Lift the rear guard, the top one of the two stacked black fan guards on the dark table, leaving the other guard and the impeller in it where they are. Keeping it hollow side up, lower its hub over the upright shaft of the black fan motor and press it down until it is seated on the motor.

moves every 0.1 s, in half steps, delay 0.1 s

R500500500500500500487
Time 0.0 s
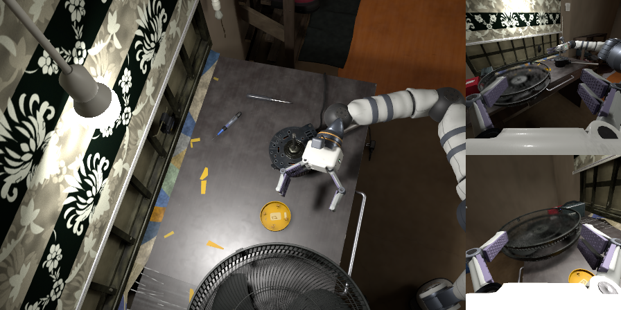C567 R504766330460507409411522541120e594769390 L581749215436507576577510563120e682756154

R498498499501502496500
R495496497499506488474
R492496494499510478500
R492496492499514471466
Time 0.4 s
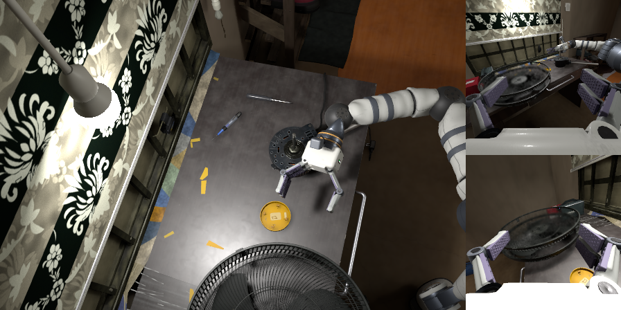C567 R504765329458509410414527543107e594768391 L581749215436507577577510563120e682756154

R491496488499516467500
R489498490499516467488
R489498490500516465500
R489502490500516465485
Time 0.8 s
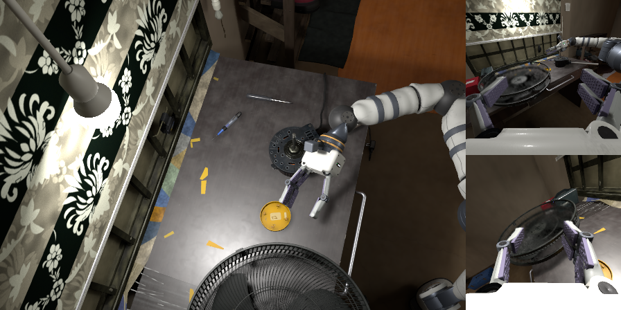C567 R502765327452519414427545551069e595762391 L581749215436507577577510563120e682755154

R489504490500518465500
R489506490498518466485
R489508490498518466500e495448495
R491510490499516467489e490442492
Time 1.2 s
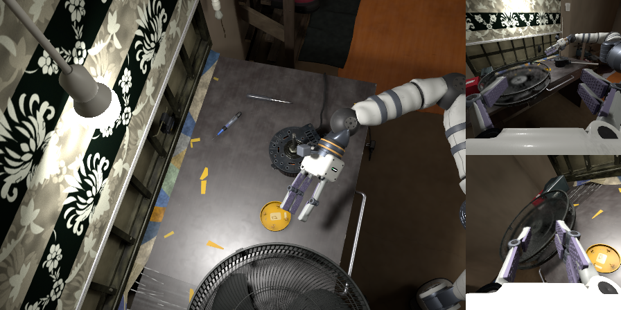C567 R500766325448531420447561558043e594753391 L581749215436507577577510563120e682755154

R491514490500516467500e487442489
R492514492500516465500e486432483
R492518492498516466500e483416473
R492518492499518467500e482406465
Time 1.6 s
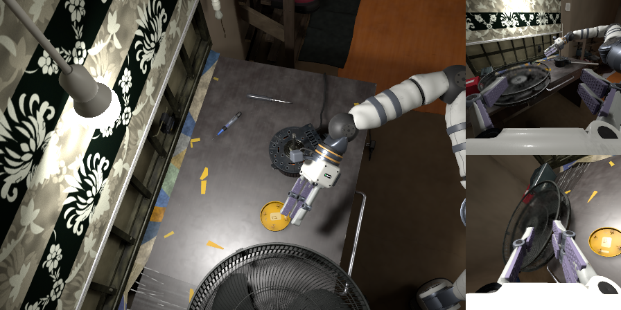C567 R498768323449543426470571563034e592741389 L581749215436507576577510563120e682756154

R491522490500516467500e476412460
R494522491501514469500e472426459
R494522493500514473500e474442461
R497518495499512478500e480456466
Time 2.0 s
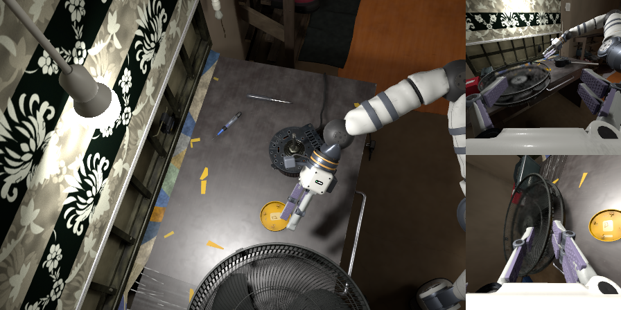C567 R496772322452555431493576565034e587724381 L581749215436507576577510563120e682755154

R497512497499506486500e484472477
Re493488489
hold
hold
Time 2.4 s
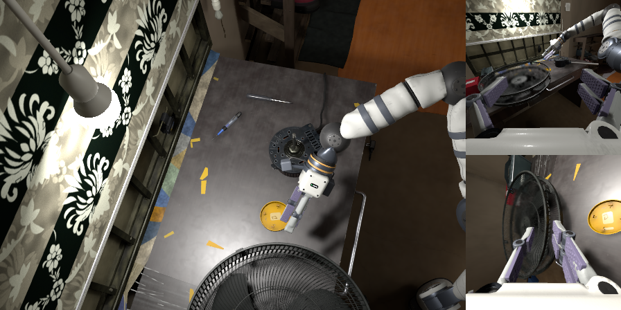C567 R496774321454558433502576565034e584717376 L581749215436507577577510563120e682756154

hold
hold
Re497484488
Re495470477
Re493464469
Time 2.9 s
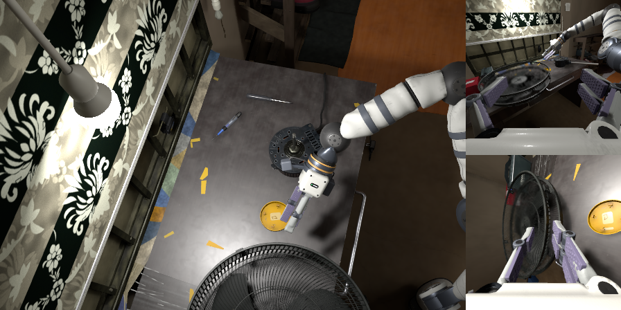C567 R496774321454558433502576565034e584717375 L581749215436507577577510563120e682756154

Re490464467
R494510493e481478474
R481528482
R470546468500498500500
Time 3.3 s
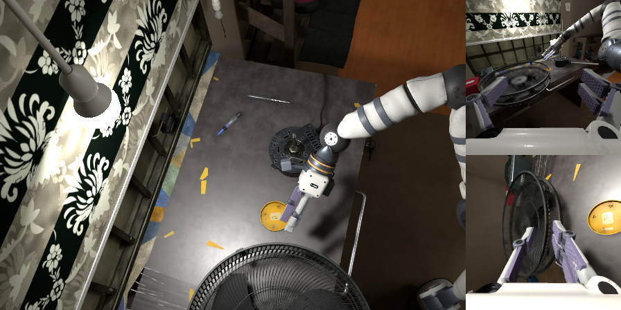C567 R495775321454558433502576565034e581710369 L581749215436507576577510563120e682755154

R464550459
R469548456500498498500e437508470
R476540460e429466416
R477532464e427450380
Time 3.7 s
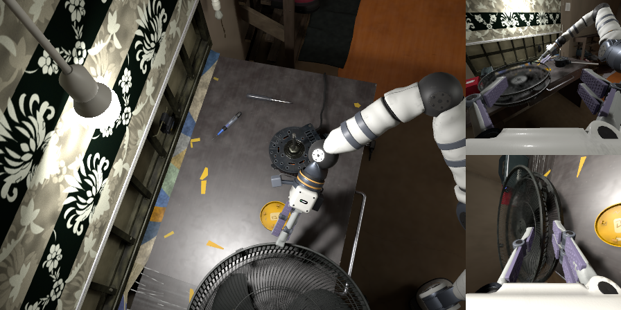C567 R489784313455559432502576565034e570714367 L581749215436507576577510563120e682756154

R477522471e441466397
R483516479501500504500e462488433
R491506490e483496471
Re496500491
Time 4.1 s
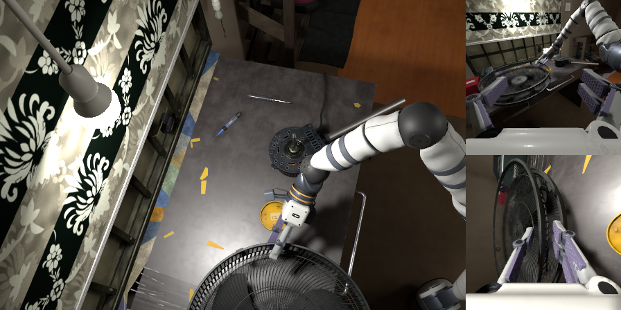C567 R485789308455559433502576565034e558707348 L581749215436507576577510563120e682755154

hold
R500500500500502500466
hold
R500500500
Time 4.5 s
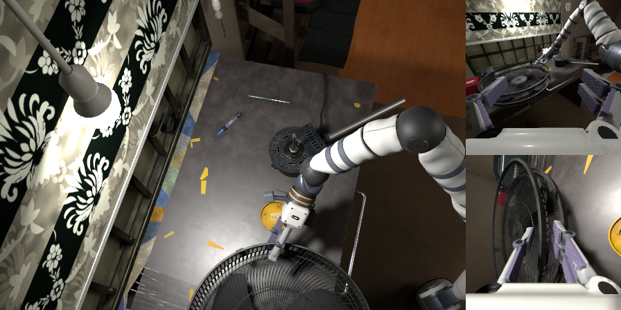C567 R485790307455559433501576565034e558707347 L581749215436507576577510563120e682756154

hold
hold
hold
hold
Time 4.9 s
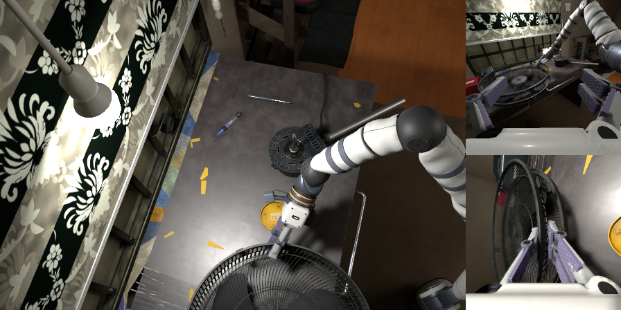C567 R485790307454559433502576565014e558707347 L581749215436507577577510563120e682756154

hold
R500494500
R502484500
R502470500e514492507
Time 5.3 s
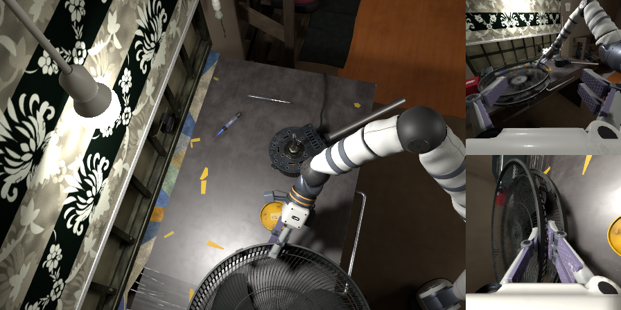C567 R485790307454560434502575566014e558707346 L581749215436507577577510563120e682756154

R501458498e520490514
R500452500e523492517
R498448500e524490515
R500456500e519494512
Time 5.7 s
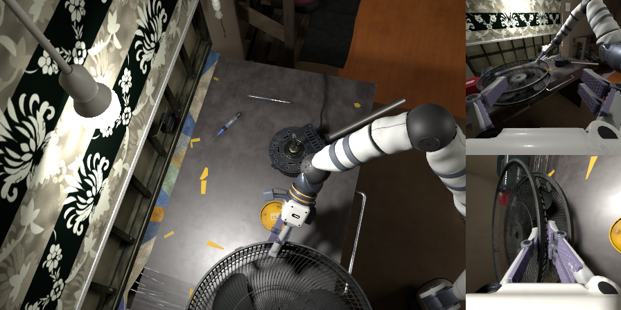C567 R485783307455560434502574567014e562703346 L581749215436507577577510563120e682755154

R500474500e511498510
hold
hold
R502498500492500500500
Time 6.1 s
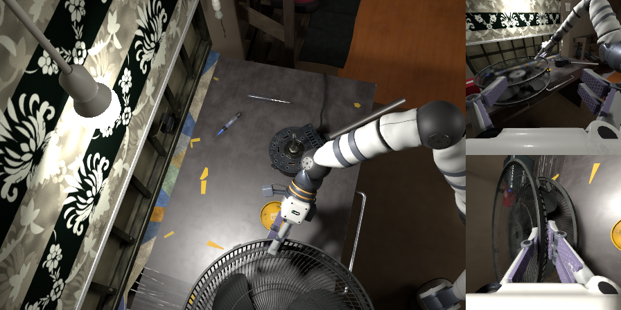C567 R485777307455560434502574567014e565702346 L581749215436507577577510563120e682755154

hold
R500498500492500500500
hold
R500496500
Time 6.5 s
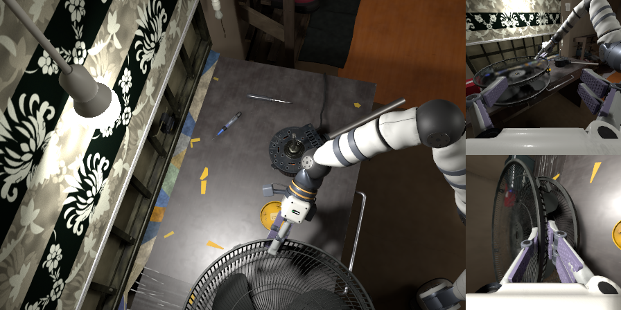C567 R485777307455559433502575566014e565702347 L581749215436507577577510563120e682755154

R509482512494502499500e520496514
R519466528494506499500e541490527
R529452553494512501500e566488546
R535446570494514501500e584494558
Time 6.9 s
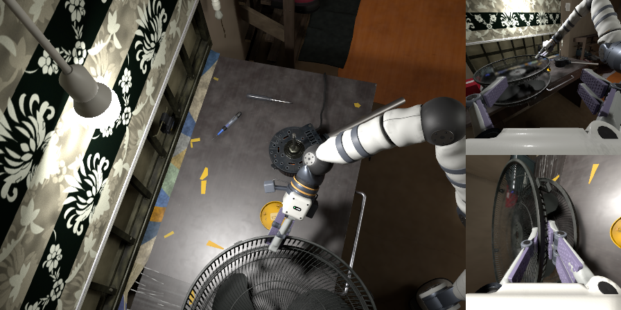C567 R486774310454559434503576565014e568701348 L581749215436507577577510563120e682756154

R539448587494516499500e589502563
R540452600494516499500e589512563
R539460606494516501500e584520562
R538468610496514501500e577528558
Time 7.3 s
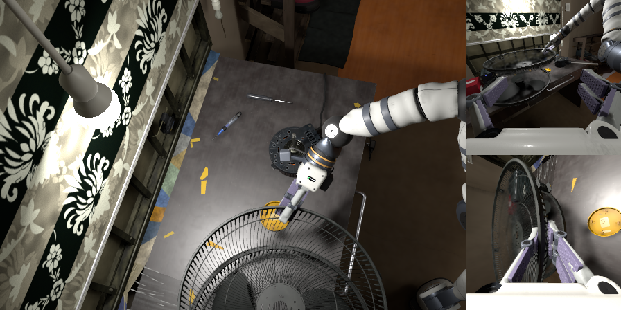C567 R494764326447559439510576564014e585700358 L581749215436507577577510563120e682756154

R539472612496514501500e572532551
R537478613496514501500e564532545
R537482613494516501500e557534540
R535484613494516501500e547532534
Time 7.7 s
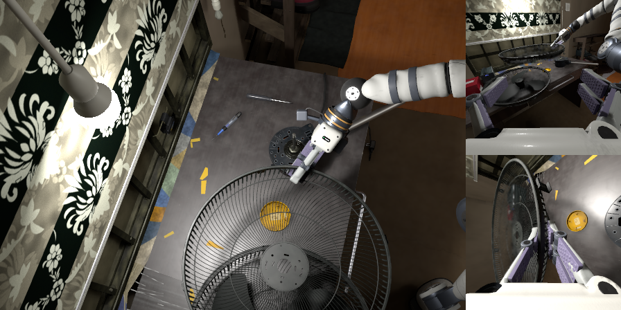C567 R502759348442559444515576563014e599705367 L581749215436507577577510563120e682756154

R535488615496514501500e539530526
R536488617496514501500e530526522
R538492616496514501500e521524520
R538492616496516501500e517524519
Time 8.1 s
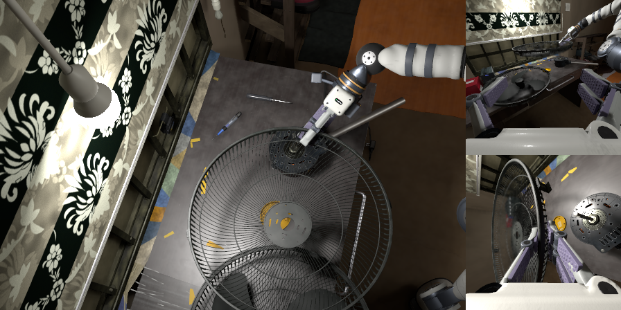C567 R509756370437558448520576561014e606710373 L581749215436507577577510563120e682756154

R538496616496516501500e509528521
R536498617498516500500e503530522
R538500616498516500500e498534525
R538502616498518500500e493538524
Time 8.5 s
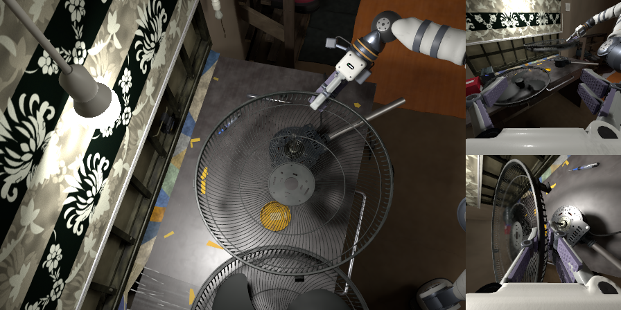C567 R516755393433558454526576559014e607715377 L581749215436507577577510563120e682755154

R537504606497518503500
R535504595497516503500
R528504576499514502500
R522504559498512500500
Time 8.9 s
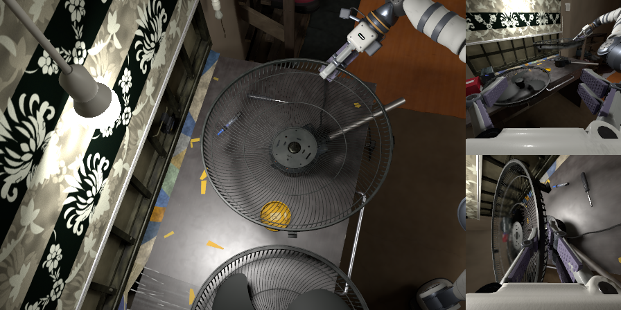C567 R524756414429558461532577556014e604722382 L581749215436507577577510563120e682755154

R514502534
R506498515497504503500
hold
hold
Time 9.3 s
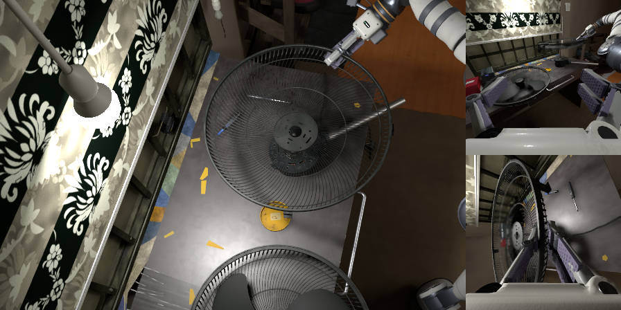C567 R527757422427559465535576555014e602725384 L581749215436507577577510563120e682755154

R501498498
hold
R502498500495500505500
hold
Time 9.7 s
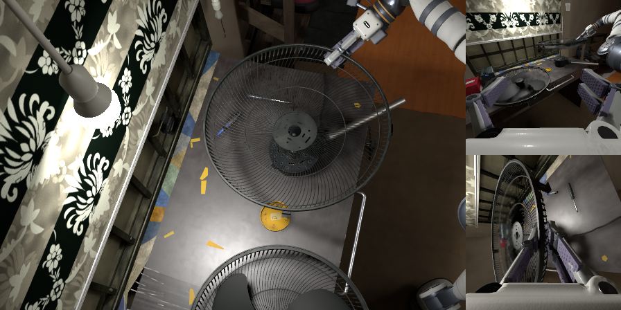C567 R527757422427559465535576555014e602725383 L581749215436507577577510563120e682755154

hold
R500514498
R498530499
R498546499497500503500
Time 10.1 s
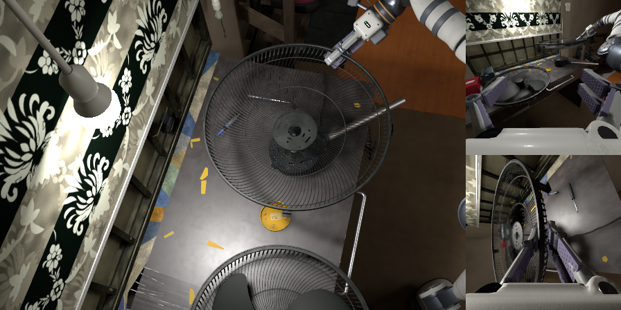C567 R527758422427558465535576555014e603726384 L581749215436507577577510563120e682755154

R500554498
R500560498
R501562498
R501556498
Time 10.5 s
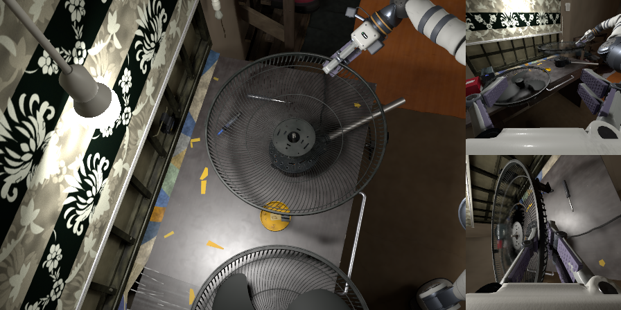C567 R526768422426558466534576555014e605729385 L581749215436507577577510563120e682755154

R502548500
R502538500
R500528500e503518503
R500514498e504512501
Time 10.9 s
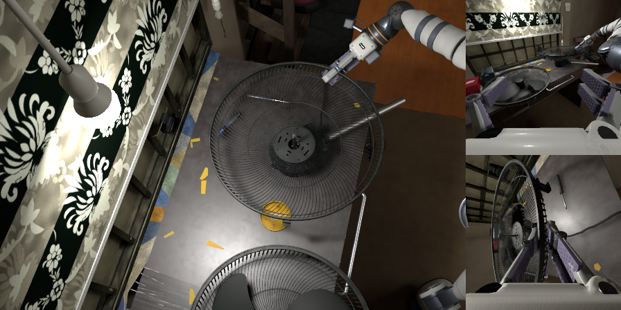C567 R527779422426558466534576555014e605733387 L581749215436507577577510563120e682755154

Re504510501
hold
hold
R502506500
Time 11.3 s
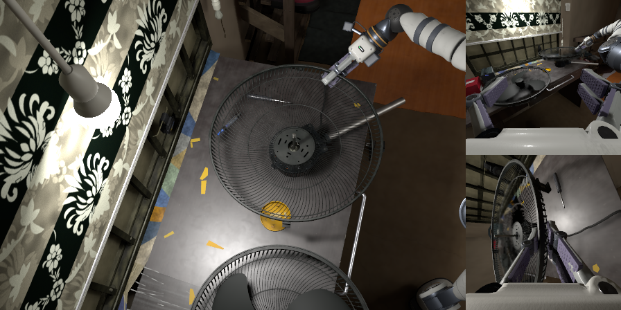C567 R526781422427558466535576555014e606734387 L581749215436507577577510563120e682755154

R503514497
R501518498
R501516498
R502512500
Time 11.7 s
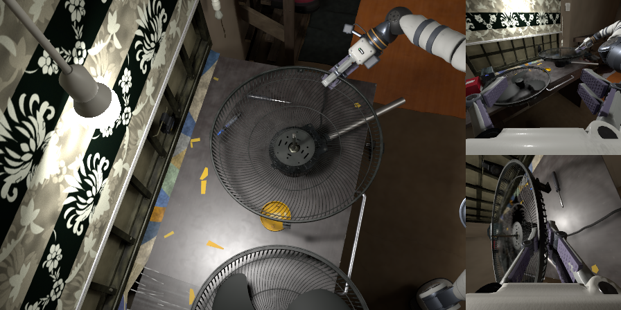C567 R527783422426558466535576555014e606735387 L581749215436507577577510563120e682755154

R502510500
hold
hold
hold
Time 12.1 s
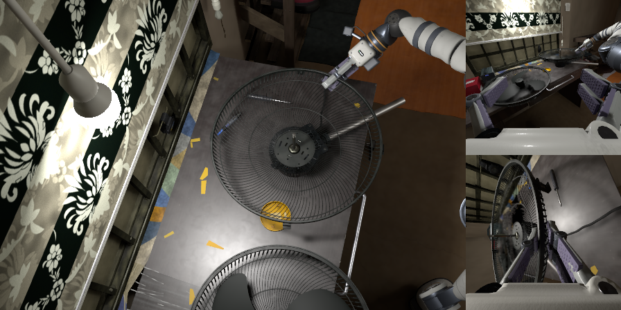C567 R527786422426558465534577554014e606736388 L581749215436507577577510563120e682755154

R500500500502500500520
hold
hold
R500500500
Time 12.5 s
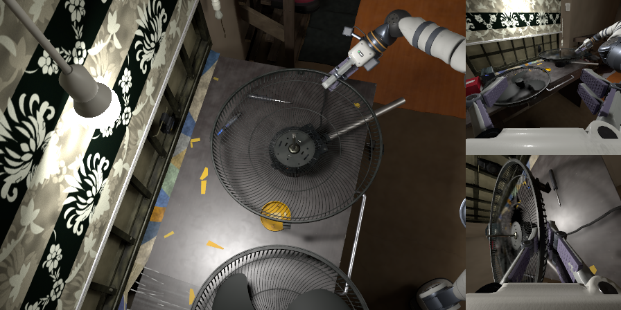C567 R527786422427559466535575555013e606735388 L581749215436507577577510563120e682755154

hold
hold
hold
hold
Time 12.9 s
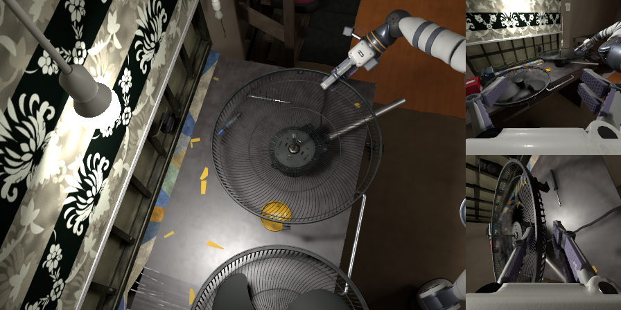C567 R527786422426558466535576555034e606736388 L581749215436507577577510563120e682755154

R502498501
R516486507
R534472515
R551454523
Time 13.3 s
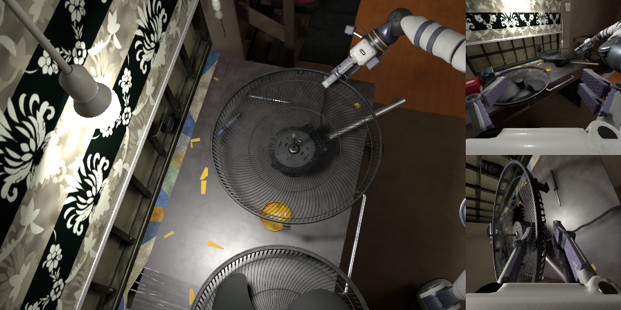C567 R529784423426558466535576555034e607736388 L581749215436507577577510563120e682755154

R553442525
R530422514
R497414495500498500466e491472490
R460430470
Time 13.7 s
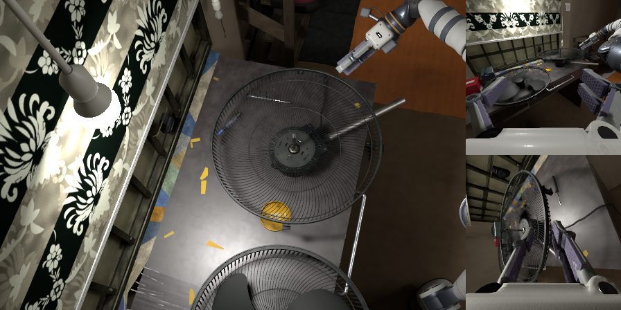C567 R537771427426558466535576555034e609732386 L581749215436507577577510563120e682755154

R435458452
R422492438
R422514430
R429526424
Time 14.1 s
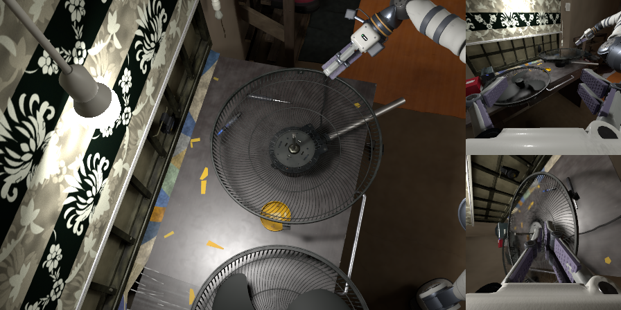C567 R524765417427559465535576555000e606725383 L581749215436507576577510563120e682755154

R434532421e490472484
R442540419
R450548419
R460558427
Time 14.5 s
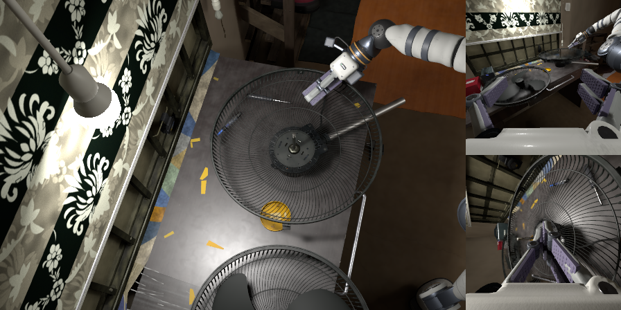C567 R512771402427559465535576555000e604720380 L581749215436507576577510563120e682755154

R464562434
R472560451
R480554466
R490544482
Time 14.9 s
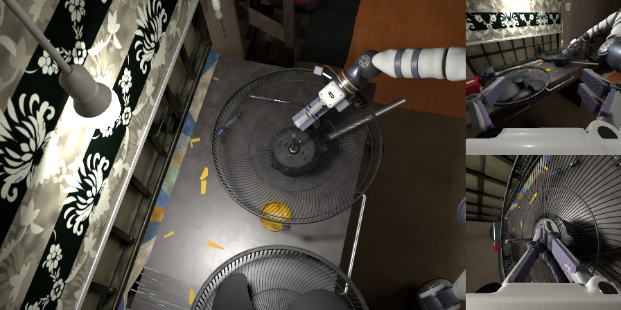C567 R505783390427558465534576555000e602721381 L581749215436507577577510563120e682756154

R496534491
R500524498
R500520500
R500514500
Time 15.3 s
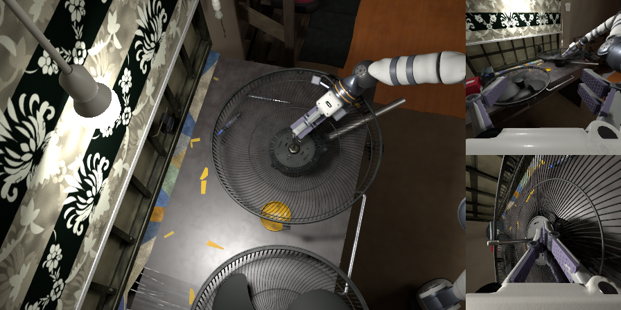C567 R504790388426558465534576555000e601724383 L581749215436507577577510563120e682756154

R500514500
hold
hold
R501488504
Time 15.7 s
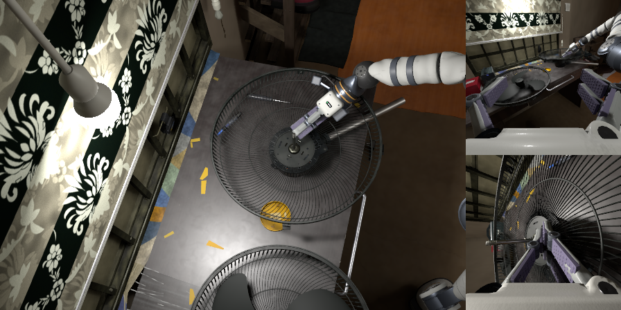C567 R504790388426557465534577554000e601725384 L581749215436507577577510563120e682755154

R504462507
R513430520
R522414532
R530416548
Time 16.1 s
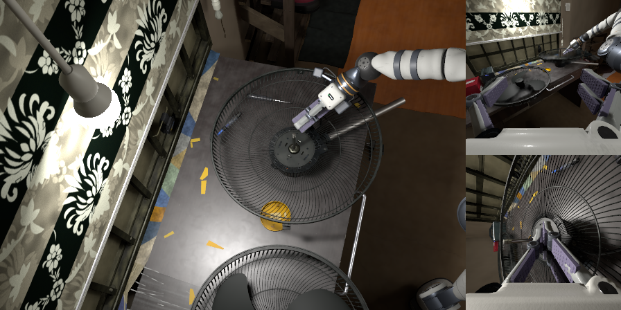C567 R506781391426558465535576555000e602721381 L581749215436507577577510563120e682756154

R536424559500500500540
R543432568500500500540
R543440570500500500540
R540456565500500500540
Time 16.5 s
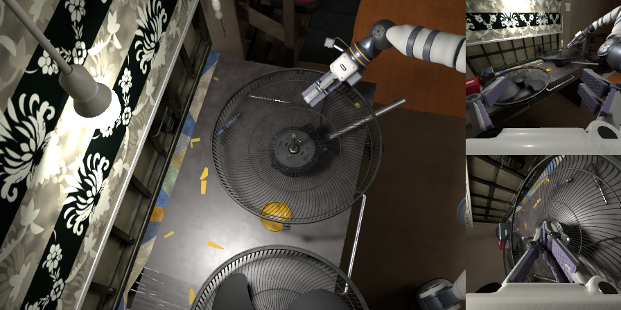C567 R513766403427559466535576555004e604717378 L581749215436507577577510563120e682756154

R531468552500500500540
R519484530500500500522
hold
R500500502
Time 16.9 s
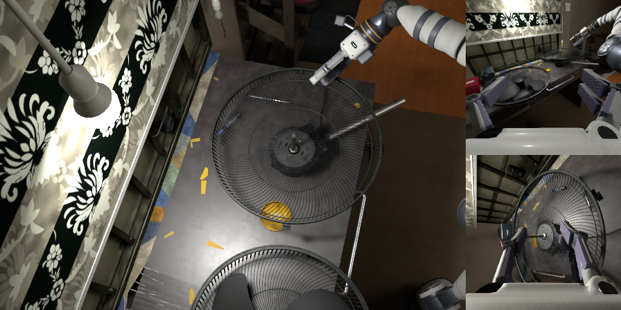C567 R519760412427559466535576555060e603718379 L581749215436507577577510563120e682756154

hold
hold
hold
hold
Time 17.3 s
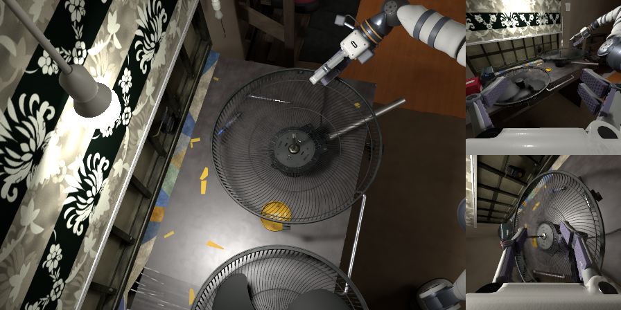C567 R519760412427559466535576555060e603718379 L581749215436507577577510563120e682755154

hold
hold
hold
hold
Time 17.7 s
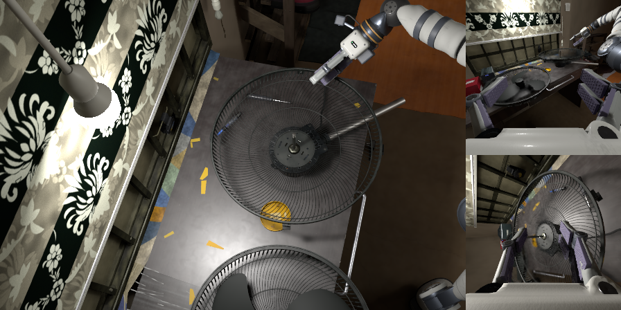C567 R519760412427559466535576555060e603718379 L581749215436507577577510563120e682755154

done
